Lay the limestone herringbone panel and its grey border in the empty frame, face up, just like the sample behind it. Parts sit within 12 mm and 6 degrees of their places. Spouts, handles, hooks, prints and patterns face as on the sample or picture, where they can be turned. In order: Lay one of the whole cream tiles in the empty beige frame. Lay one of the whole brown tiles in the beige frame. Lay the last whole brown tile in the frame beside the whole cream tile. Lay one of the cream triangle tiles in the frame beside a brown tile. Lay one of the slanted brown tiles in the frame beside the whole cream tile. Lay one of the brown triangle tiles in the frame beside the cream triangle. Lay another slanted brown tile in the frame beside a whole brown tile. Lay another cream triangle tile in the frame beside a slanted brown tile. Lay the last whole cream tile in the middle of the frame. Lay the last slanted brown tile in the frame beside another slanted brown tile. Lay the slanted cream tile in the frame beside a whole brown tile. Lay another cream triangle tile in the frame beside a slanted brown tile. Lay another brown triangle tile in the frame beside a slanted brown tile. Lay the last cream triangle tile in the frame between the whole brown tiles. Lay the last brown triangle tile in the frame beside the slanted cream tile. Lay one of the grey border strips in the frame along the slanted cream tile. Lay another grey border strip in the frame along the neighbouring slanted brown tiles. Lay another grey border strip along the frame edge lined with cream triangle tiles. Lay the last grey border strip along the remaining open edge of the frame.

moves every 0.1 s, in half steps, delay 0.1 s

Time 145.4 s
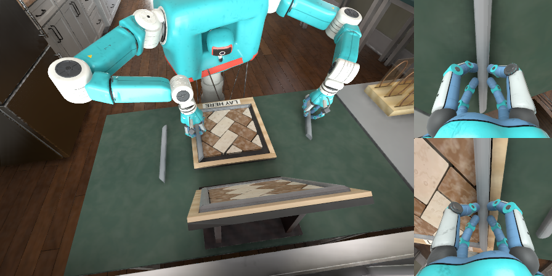C554 R482646367515599501422512561023t500483622i519500623m500520623r481500623e404574356 L602651393487599504414491450025t500518622i520500623m500480623r481500622e632591459

R499502503
R498502501t500509496
R498500501t500506498i489500495m500489495r511500495
Rt500499499i498500498m500497498r502500498
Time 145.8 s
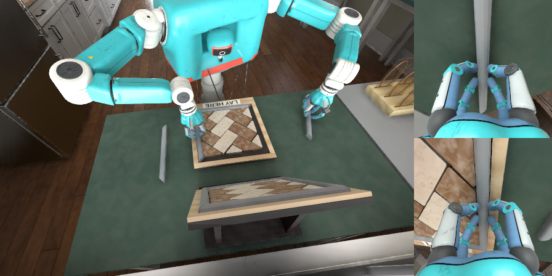C554 R481647367515599501421512561023t500483622i519500623m500520623r481500623e404575356 L602651393487599504414491450025t500518622i520500623m500480623r481500622e632591459

Rt500494501i504500500m500503500r496500500
Rt500493501i505500500m500504500r495500500
Rt500494501i505500501m500505501r495500501
Rm500503501 L500494500
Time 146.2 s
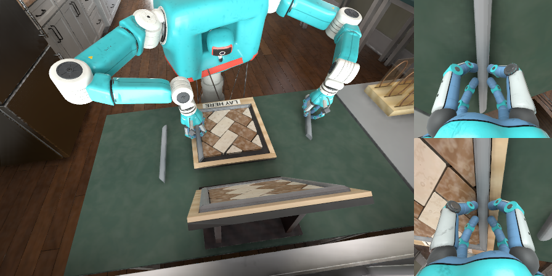C554 R481647368515599501421512561030t500478623i522500622m500522623r478500623e404575356 L602651393487599504414491450025t500518622i520500623m500480623r481500622e632591459

Rt500499500 L500484500
R499496503 L498474501
R499492503 L499470503
R496486500 L498468501
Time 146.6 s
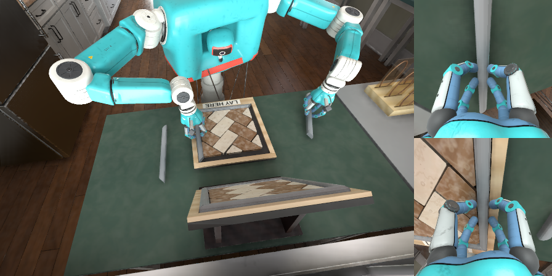C554 R481647368515599501421512561034t500476623i523500623m500524623r477500623e404575356 L602648393487599504414491450025t500518622i520500623m500480623r481500622e632590459

R480480492500502504500 L488468499500498500500
R459478478498502510500t500496500i504500500m500504500r496500500 L472468494500494500500
R429476463498502517500 L435468484500486500500
R404476449499502523500t500497500 L400470473500480500500
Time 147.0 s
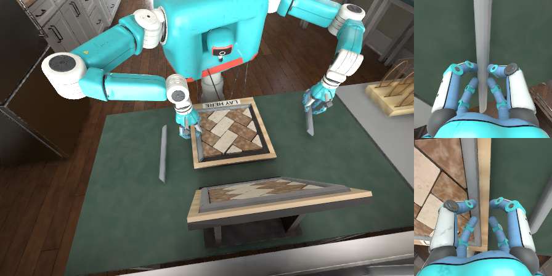C554 R475643364510599500422508561037t500474623i525500623m500525624r475500623e401571358 L598642392487599503416491447025t500518622i520500623m500480623r481500622e632587458

R392486443499502528500 L381476467500478500500
R395500444499502528500 L374484466500476500500
R418504459499502521500 L374496466498476501500
R446502474500500513500 L374504466498476501500
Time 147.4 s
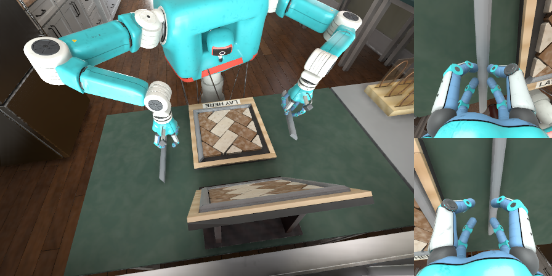C554 R453642352491600499422494563042t500472623i527500623m500528624r473500623e391564365 L572638384487599501426491433025t500518622i520500623m500480623r481500622e623588444

R473500487499500507500 L378508469500476500500
L390510471500478500500
L425504480498484501500
L459498490498492501500
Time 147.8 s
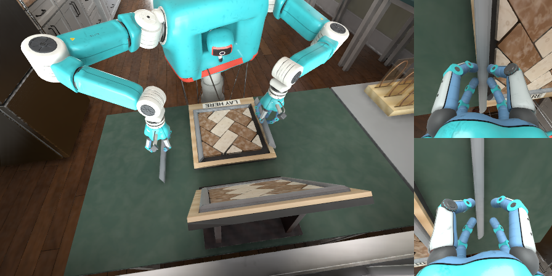C554 R447643349487599498423491563042t500472623i527500623m500528624r473500623e389563367 L549641377487599499437491423025t500518622i520500623m500480623r481500622e607591429

L483496498
hold
hold
hold
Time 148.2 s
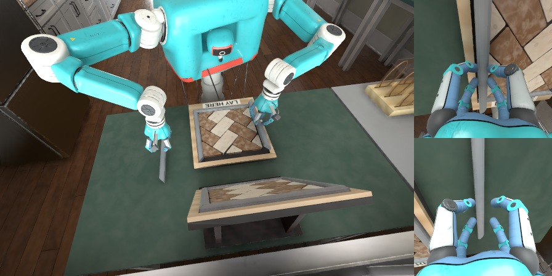C554 R447643349487599498423491563042t500472623i527500623m500528624r473500623e389563367 L543641376487599498440490421025t500518622i520500623m500480623r481500622e603591427

Lt500492496i484500492m501515492r513500494
hold
hold
R501508502e503498496 L504500503
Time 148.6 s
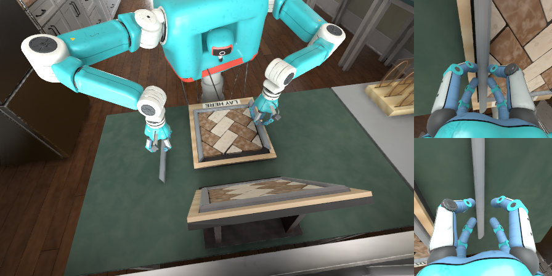C554 R448642349487599498423491563042t500472623i527500623m500528624r473500623e389563367 L543641376487599498440490421025t500518622i520500623m500480622r481500622e603591427

R501518502 L507506505502498499500
R500526500 L506510503
R500532500 L504510503500500500500
R498528501 L499508503
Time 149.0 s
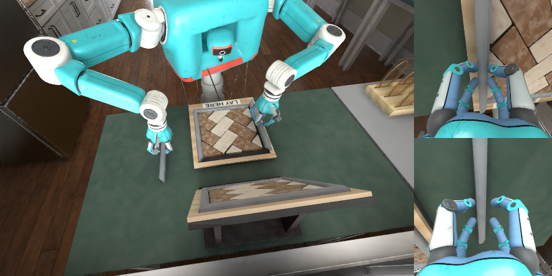C554 R448647349487599498423491563042t500472623i527500623m500528624r473500623e390565366 L545643376487599498441491420025t500518622i520500623m500480622r481500622e604592427

R498520501t500504500i496500500m500495500r505500500 L499508503
Rt500512500i489500500m500487500r512500500 L496504502
R499500503i489500500r512500500 L496500500
Rt500512500i488500500m500488499r512500499 L496498500m501515493
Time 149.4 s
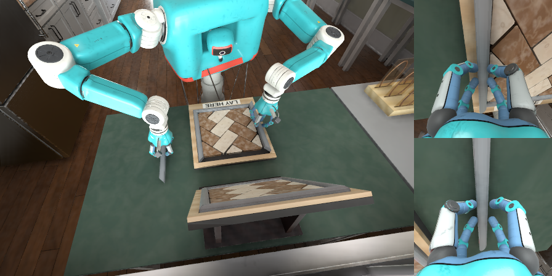C554 R448651349487599498423491563030t500479623i522500623m500522624r478500624e391567365 L544645376487599498440490420025t500518622i520500623m500480622r481500622e604593428

Rt500500499i499500500m500497499r503500499 L498498501m501515493
Rt500505497i493500496m500490495r508500496 L498502501m501515493
Rt500509494i487500492m500484491r514500492 L498506501m501515493
Rt500513494i483500491m500481490r519500490 L499504503t500492497m501515493
